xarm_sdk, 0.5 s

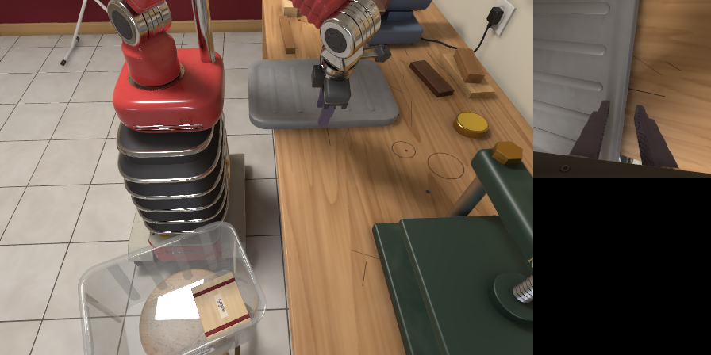R 329 472 926, -33 1 -94, 94 -3 -33, 37. Camera 968 302 1470, -63 3 -78, 5 100 1
arm.set_servo_cartesian([328.9, 471.6, 926.3, -160.8, 0.0, 88.1])
arm.set_gripper_position(244)

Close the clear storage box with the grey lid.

arm.set_servo_cartesian([303.5, 496.6, 911.0, -161.0, 0.4, 90.3])
